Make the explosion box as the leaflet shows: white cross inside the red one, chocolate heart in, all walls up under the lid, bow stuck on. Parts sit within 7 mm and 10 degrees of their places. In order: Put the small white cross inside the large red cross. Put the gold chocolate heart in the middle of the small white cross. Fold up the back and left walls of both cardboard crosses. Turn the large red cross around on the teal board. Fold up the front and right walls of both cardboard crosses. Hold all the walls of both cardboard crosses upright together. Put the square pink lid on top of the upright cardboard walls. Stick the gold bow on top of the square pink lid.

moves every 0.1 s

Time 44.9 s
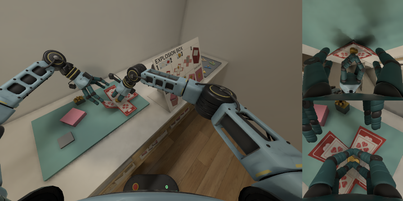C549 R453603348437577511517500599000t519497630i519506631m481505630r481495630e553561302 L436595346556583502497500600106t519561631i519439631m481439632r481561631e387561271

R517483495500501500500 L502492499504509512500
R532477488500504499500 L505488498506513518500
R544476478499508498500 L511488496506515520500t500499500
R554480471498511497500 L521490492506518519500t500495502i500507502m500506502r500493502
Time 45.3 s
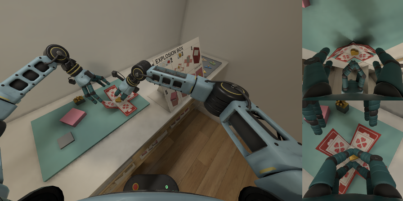C549 R461598345438578513521500598000t519497630i519506631m481505630r481495630e563558302 L437593345543590501508495600106t519561631i519439631m481439632r481561631e389559274

R558485467498513496500 L530494489505520516500t500497500i500504500m500503499r500496500
R559487465497513495500 L538498486505522515500t500492502i500513503m500511503r500487503
R560489465497514495500 L542500484505522514500t500498499i500502499m500500499r500498499
R560488464497514495500 L544501483505523514500t500497501i500505501m500505501r500495501
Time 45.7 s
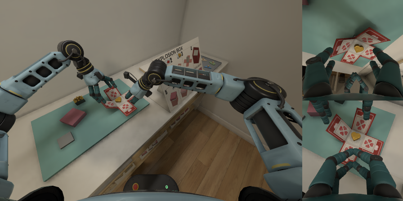C549 R479594335444580520534500594000t519497630i519506631m481505630r481495630e582554299 L447592342527596498531493595090t519554632i519448633m481446633r481552633e393557279

R560488464497514494500 L544501482504523513500t500489501i500516501m500517501r500484501
R560488464497514494500 L545501483504523513500t500499499i500499498m500500498r500501498
R557489466497513494500 L544502483504522513500t500500499i500498498m500498498r500502498
R542492475498510496500 L541506484504522513500t500500499i500500499m500499499r500500499
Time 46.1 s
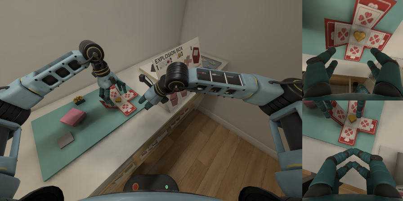C549 R497590325452583527548500588000t519497630i519506631m481505630r481495630e598550293 L460593337512599498554495584084t519551632i519451632m481451632r481549632e400556286

R525496485 L537511485504520512500t500501499i500497499m500497499r500503499
L527522489503515509500
L517533493
L509542496
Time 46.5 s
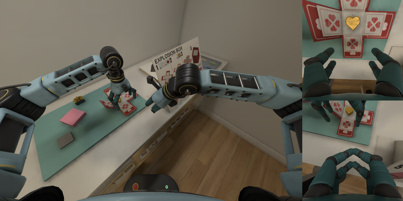C549 R503590322455585528553500585000t519497630i519506631m481505630r481495630e602549290 L469598334500600500569500573086t519552631i519449631m481448632r481551631e407557291

L504544497500501500500
R500499499 L502537497
L500527498
L500516499
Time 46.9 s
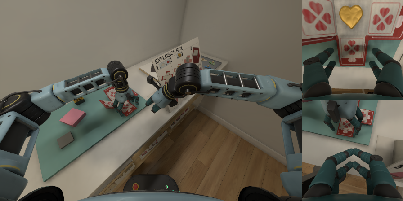C549 R503589321455585528553500585000t519497630i519506631m481505630r481495630e602549289 L470611333500600500569500572087t519552631i519448631m481448631r481552631e407562291

L500508499
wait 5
R499500499 L499500499
hold
Lm500500499
hold
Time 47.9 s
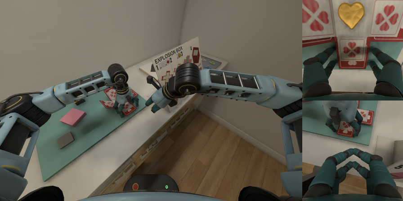C549 R503590322455585528553500585000t519497630i519506631m481505630r481495630e602549290 L470613333500600500569500572087t519552631i519448631m481448631r481552631e407563290

hold
Lt500488500i500512500m500511500r500488500
Lt500496501i500505501m500506501r500495501
Lt500496501i500507501m500507501r500494501
Lt500497500i500506500m500506500r500494500
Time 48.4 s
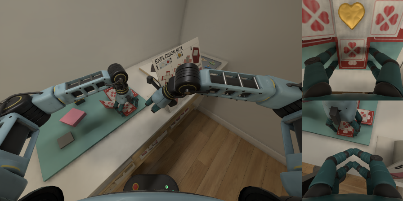C549 R503590322455585528553500585000t519497630i519506631m481505630r481495630e602549290 L470612333500600500569500572077t519546632i519453632m481455631r481546632e407563290

Li500506500
hold
Lt500497500i500505500m500505500r500495500
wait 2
L496500496500507500500
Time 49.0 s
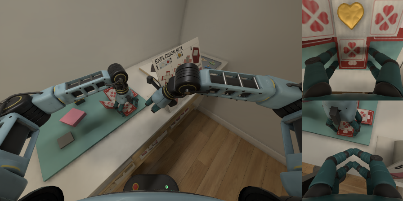C549 R503590322455585528553500585000t519497630i519506631m481505630r481495630e602549290 L470612333500600500569500572071t519543631i519456631m481457631r481544631e407563290

L492500492500514500500
L487500490500520500500
L485500489500523500500
L484501490500524500500
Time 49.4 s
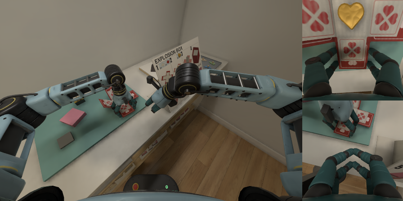C549 R503590322455585528553500585000t519497630i519506631m481505630r481495630e602549290 L467612331500600500581500559071t519543631i519456631m481457631r481544631e403563288

L485501491500524500500
L484501492500524500500
L484501493500524500500
L483501494500524500500
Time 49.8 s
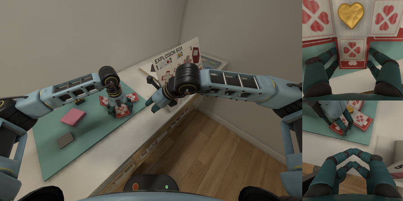C549 R503590322455585528553500585000t519497630i519506631m481505630r481495630e602549290 L463612329500600500592500539071t519543631i519457631m481457631r481544631e399562285

L482501495500524500500
L482501496500524500500
L481501497500524500500
L481501498500524500500e489493490
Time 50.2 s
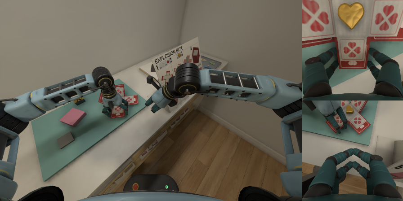C549 R503590322455585528553500585000t519497630i519506631m481505630r481495630e602549290 L457612327500600500599500511071t519543631i519457631m481457631r481544631e395561281

L482501499500524500500e489493490
L481501501500524500500e491495491
L482501501500524500500
L482501503500524500500
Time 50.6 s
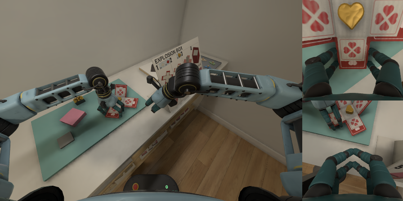C549 R503589322455585528553500585000t519497630i519506631m481505630r481495630e602549290 L451612327500600500599500485071t519543631i519457631m481457631r481544631e392560278

L483501503500523500500
L487501503500517500500
Lt500498500i500502500m500503500r500496500
Lt500499500i500501500m500501500r500499500
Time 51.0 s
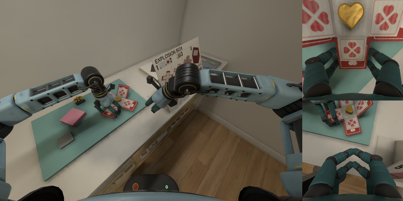C549 R503590322455585528553500585000t519497630i519506631m481505630r481495630e602549290 L447613328500600500594500465071t519543631i519457631m481457631r481544631e391559276

Lt500501500i500499500m500499500r500501500
Lt500503500i500497500m500497500r500503500
Lt500505500i500494500m500495500r500505500
Lt500511500i500488500m500488500r500511500
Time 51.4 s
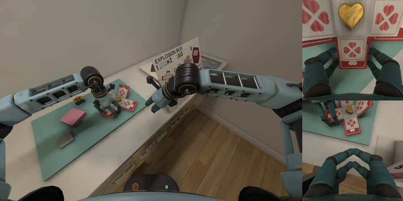C549 R503590322455585528553500585000t519497630i519506631m481505630r481495630e602549290 L446613329500600500593500464077t519547631i519454631m481455631r481547631e390559276

Lt500509500i500487500m500486500r500512500
Lt500505500i500489499m500487499r500511499
Li500493499r500508499
Li500497500m500497500r500503500
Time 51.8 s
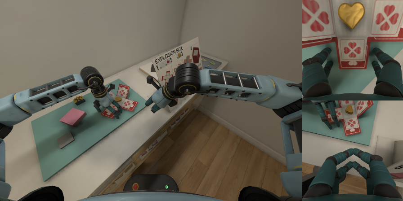C549 R503590322455585528553500585000t519497630i519506631m481505630r481495630e602549290 L446613328500600500593500464096t519554631i519442631m481441630r481559631e391559276

Lt500497500i500507501m500507501r500493501
Lm500509502
Li500508501r500492501
Lt500497501i500506501m500507501r500494501
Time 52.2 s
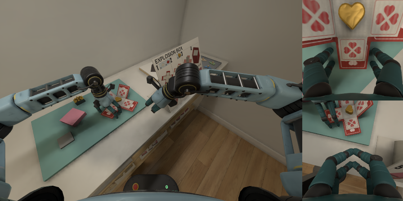C549 R503590322455585528553500585000t519497630i519506631m481505630r481495630e602549290 L446613329500600500593500464088t519552631i519448631m481446632r481553632e391559276

Lt500499500m500505500r500497500
L501498499i500501500m500503500r500499500
L501485499t500501500m500501500
L501470500500498499500t500497500i500505500m500505500r500495500
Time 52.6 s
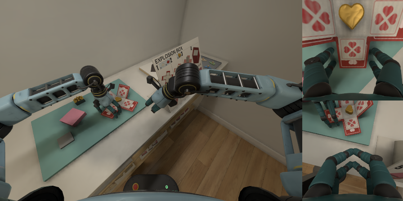C549 R503590322455585528553500585000t519497630i519506631m481505630r481495630e602549290 L447611328500600500593500464086t519551631i519449632m481449632r481551632e391559276

L502456503499488498500t500486500i500521500m500521500r500479500
L503451507497476496500t500480500i500529499m500528499r500471499
L504456512493466494500t500494499i500505499m500505499r500496499
L504466516490461492500t500490499i500507499m500507499r500494499
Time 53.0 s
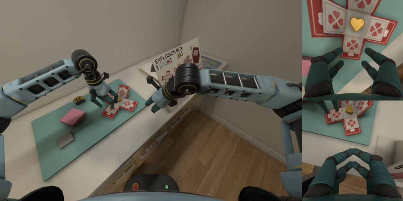C549 R503590322455585528553500585000t519497630i519506631m481505630r481495630e602549290 L447597331505600497599495489053t519537631i519468632m481468632r481533632e392555278

L505478518486459492500t500488499i500513499m500513499r500487499
R498500499500501499500i500462470 L505486518484460491500t500488500i500512500m500512500r500488500
R486503498499507499500t500516489i500472480m500474481r500526481 L504492518483460491500t500488501i500513500m500513500r500487500
R472506497498513498500t500503496i500489493m500491494r500509494 L504495519482460491500t500489501i500511500m500511500r500488500
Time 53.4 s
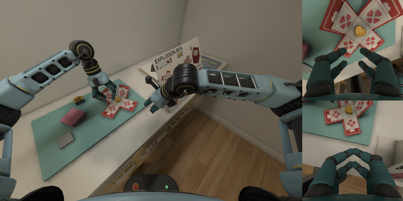C549 R501590322457585529555500583000t519497630i519507631m481505630r481495630e601549291 L449592337519597485593487533026t519522631i519480631m481480631r481521631e396555282

R461508496497518497500t500481501i500515500m500517501r500483501e452493526 L504497519482460491500t500488500i500506500m500506500r500494500
R455509495497520497500t500488502i500508501m500509501r500491501e444491526 L504498520482461491500t500493500i500506500m500506500r500494500
R454509495497521497500t500482502i500517502m500518502r500482502 L504499519482461491500t500493500i500505500m500505500r500494500
R453509494497521497500t500495501i500507501m500507501r500493501 L505499518482461491500t500494497i500510496m500510496r500489496
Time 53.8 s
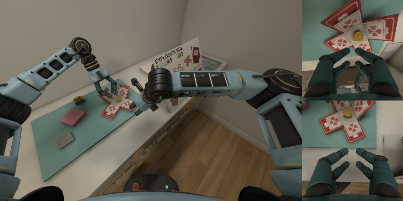C549 R488593320466588533572501570021t519480631i519518631m481518631r481482631e585546298 L451591343536590477569490571008t519512632i519488631m481488631r481513631e400556286

R453509494497521497500t500486500i500516500m500516500r500484500 L505500517482460491500t500495500i500505500m500505500r500495500
R453509495497522497500t500496500i500505500m500505500r500495500 L505503514483462491500t500495500i500505500m500504500r500495500
R455511496497522497500t500486500i500515500m500515500r500485500 L507516510488472493500t500497501e500508500
R458514498497521497500t500478500i500522500m500522500r500478500 L510529505t500496500i500504500m500504500r500496500
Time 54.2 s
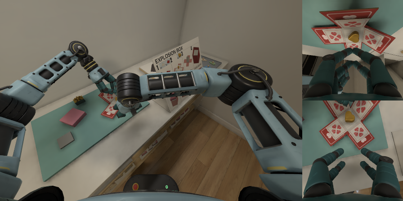C549 R473596320478591536586500551044t519469632i519530632m481530632r481470632e565545302 L453594347552583479538499593000t519507631i519493631m481492631r481507631e401558286

R466518502498516498500t500468500i500533500m500533500r500467500 L510534501t500492496i500511495m500511495r500489495
R475522506t500474499i500530499m500530499r500470499 L508531499t500482490i500526484m500526485r500475484
R484525510t500482499 L505523498500499500500t500474482i500537471m500536472r500463471
R490526511t500492499m500510499r500490499 L503515498t500474482i500538469m500537470r500463470
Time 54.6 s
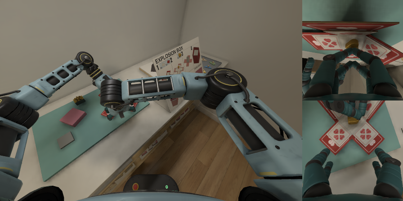C549 R465603322484592537591499541107t519438631i519561631m481561631r481439631e551548301 L455603348554582480535500594000t519504630i519494630m481495630r481505630e401561286

R495520509 L502508498
L501505499
hold
Li500537470
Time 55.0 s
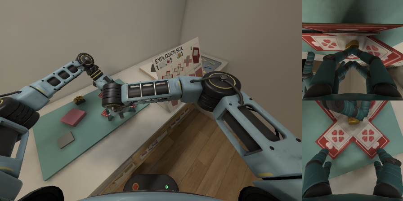C549 R464607324484591537591499542111t519436631i519563631m481564631r481436631e549550302 L455604348554582480534500594000t519504630i519495630m481495630r481505630e401562286

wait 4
R501500501
hold
hold
hold
R501502501 L501504499
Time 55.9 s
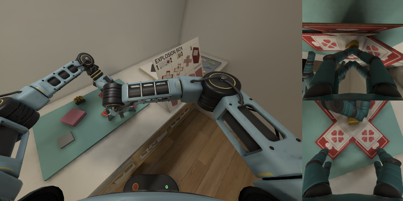C549 R464608324483591537591500542111t519436631i519563631m481564631r481436631e549551302 L455604348554582480534500594000t519504630i519495630m481495630r481505630e401562287

R500505501
R500508501
R500509501
R499507503
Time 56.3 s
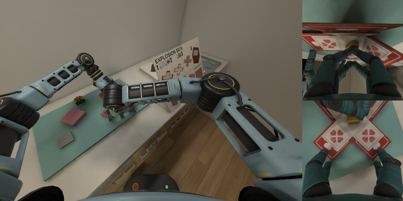C549 R464610325484591537591500542111t519436631i519563631m481564631r481436631e549551302 L455604348554582480534500594000t519504630i519495630m481495630r481505630e401562287

R499505504
R498502505
R498500505
R499498504501500501500
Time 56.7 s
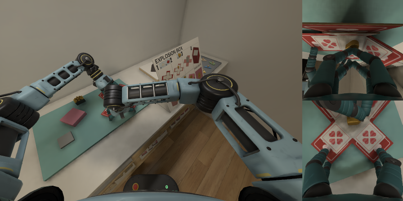C549 R463611326484591537591500542111t519436631i519563631m481564631r481436631e548552302 L455604348554582480534500594000t519504630i519495630m481495630r481505630e401562287

R499495503503500502500
R499491503505500503500
R499488503506500503500
R499485504507500503500
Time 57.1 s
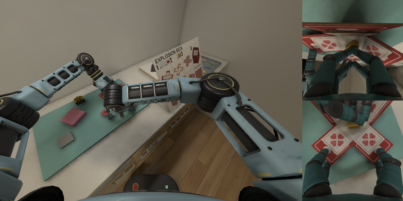C549 R463609327481590540591500542111t519436631i519563631m481566631r481435631e549551302 L455604348554582480534500594000t519504630i519495630m481495630r481505630e401562287

R498483506508500504500r500503501
R498482508510500504500m500497501
R497482510511500505500
R497483510511500505500m500497501r500503501
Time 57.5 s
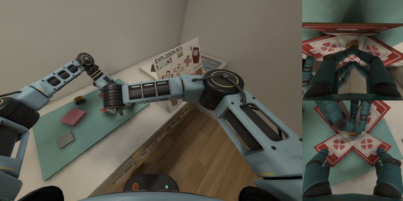C549 R462603329478585549591500542111t519436631i519563631m481565631r481435631e550549302 L455604348554582480534500594000t519504630i519495630m481495630r481505630e401562287

R496484510510500505500m500497501r500503501
R495485512509500504500
R493485516509500504500
R491486521508500504500
